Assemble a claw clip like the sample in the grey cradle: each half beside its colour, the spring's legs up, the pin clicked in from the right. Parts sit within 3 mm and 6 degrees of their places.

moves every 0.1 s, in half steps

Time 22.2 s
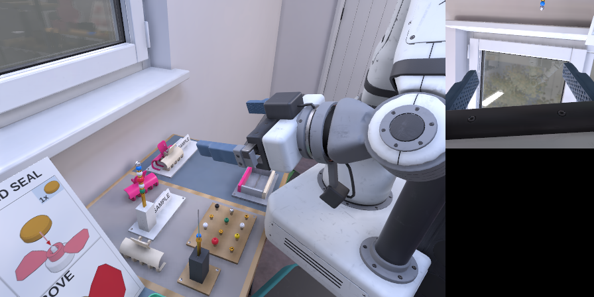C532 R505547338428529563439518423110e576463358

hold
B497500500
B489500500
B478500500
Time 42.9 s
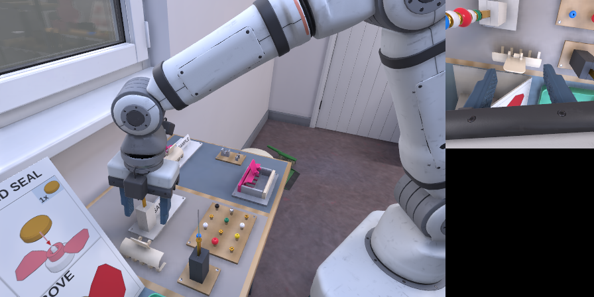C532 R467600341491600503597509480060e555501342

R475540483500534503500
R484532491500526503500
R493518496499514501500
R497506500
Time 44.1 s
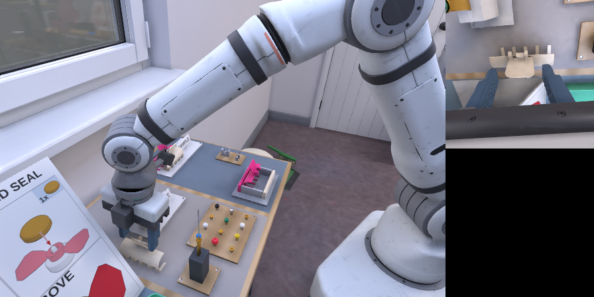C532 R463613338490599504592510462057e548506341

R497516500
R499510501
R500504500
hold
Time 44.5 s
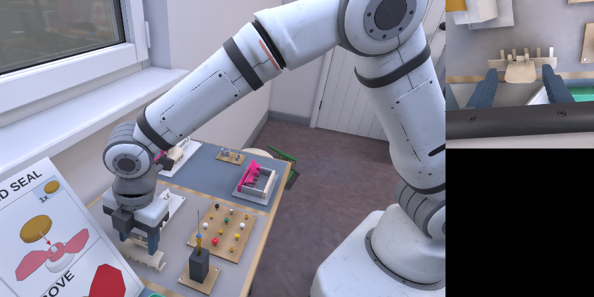C532 R462615338490599504592511462057e546507341

R500500500499500501476
hold
R500498500500500500500
hold
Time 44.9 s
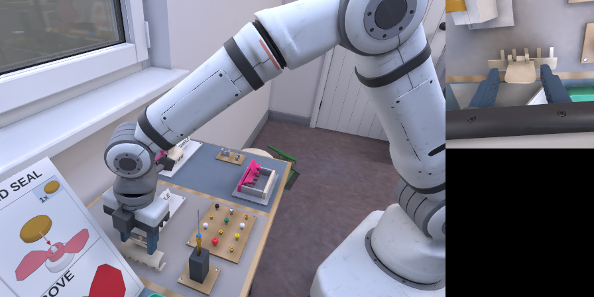C532 R462615338490599503592511462048e547507341

hold
hold
hold
hold
R500476500500500500490
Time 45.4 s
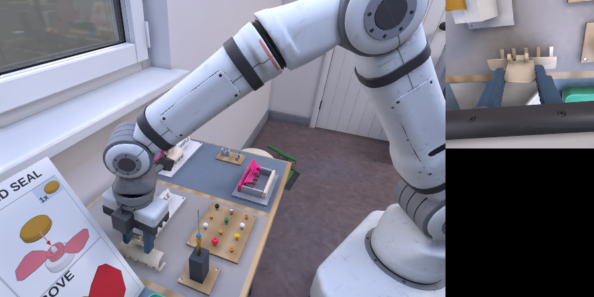C532 R462615338490599504592511462039e547507341

R500450500
R500436500
R500442500
R500466500
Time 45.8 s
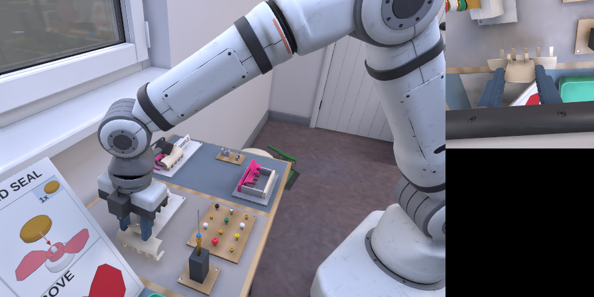C532 R462605338490599504592511462039e551504341

R500486500
hold
hold
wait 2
R511484502499490501500
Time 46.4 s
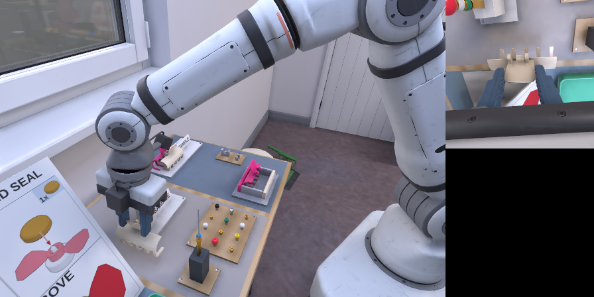C532 R462603338490599504592511462039e552503341

R524468509500478503500
R540456515499468504500
R549458521500462503500
R556462528500460503500
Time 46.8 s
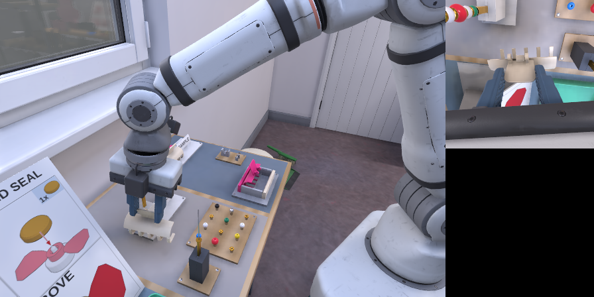C532 R469596340487599501597513482039e561498343

R562468536503460503500
R570476546503460503500
R577482552504460501500
R583488558503460500500
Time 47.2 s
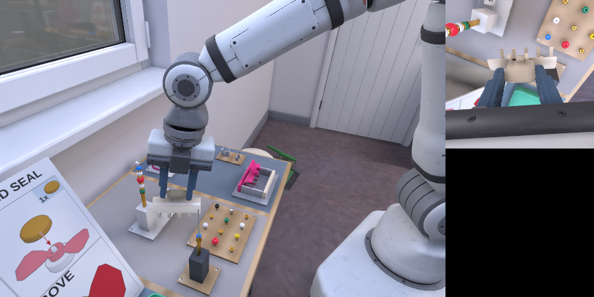C532 R483590349484599499598516510039e576492346

R586492561503460500500
R586496563503460500500
R584498565504458498500
R584500565503458497500
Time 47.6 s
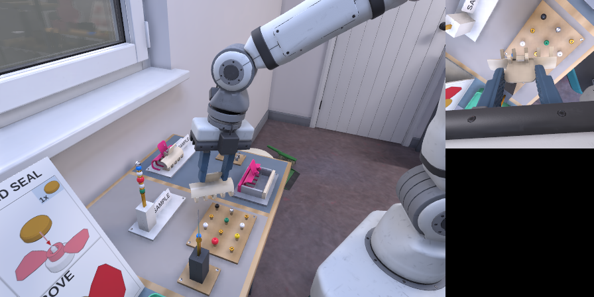C532 R501589362484599497591516538039e590488348

R584502565503460497500
R587502568503460497500
R589504569503460494500
R586508569501460493500
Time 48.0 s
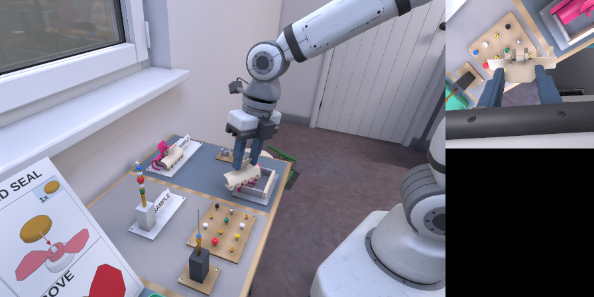C532 R518590376487599494577513563039e601487347

R582510568501460493500
R569510567500460494500
R556512566500460494500
R541522568500458494500
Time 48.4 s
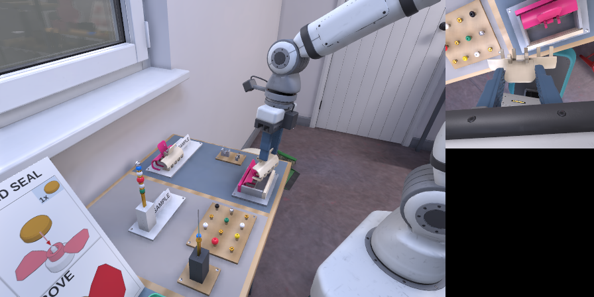C532 R533592389493599491557511581039e603487348

R526534566501460496500
R515548552500470497500
R507556531500482497500
R503540514
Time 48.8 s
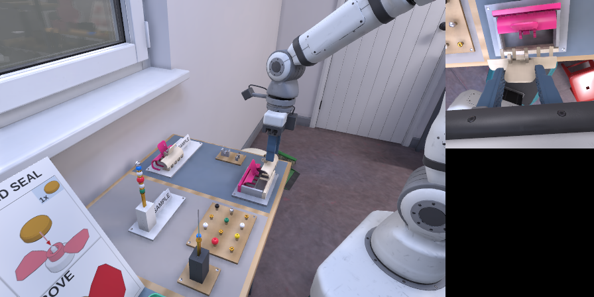C532 R537601400497599490538510592039e595488356

hold
R500500500501500501500
hold
hold
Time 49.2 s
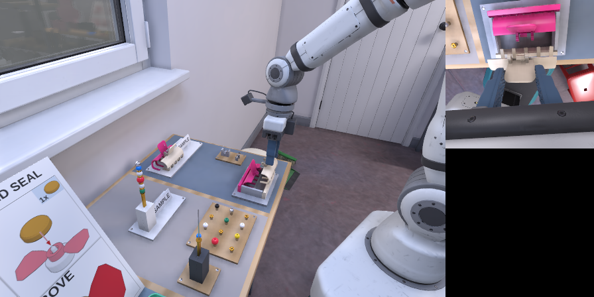C532 R537603400497600491537510592039e594488357

R494504503502500504500
R489510506502500507500
R489518506503500508500
R492522506503500506500
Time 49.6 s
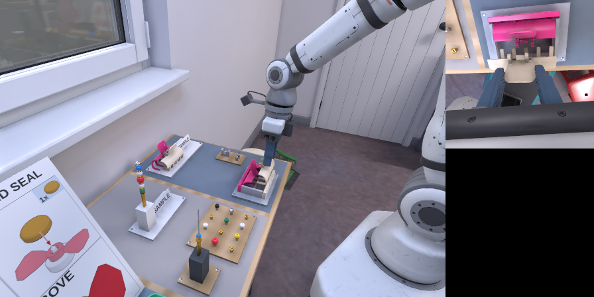C532 R535605401493599492537510592039e593488357

R496524504
R499524504
R500520503
R500516500500500497500
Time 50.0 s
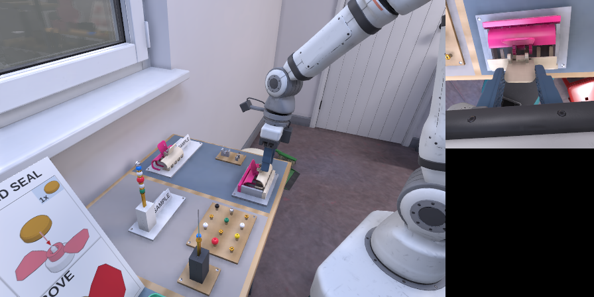C532 R535610402492599492537510593039e590489360

R499514501
R499514501498500496500
R499510501497500497500
R499508501
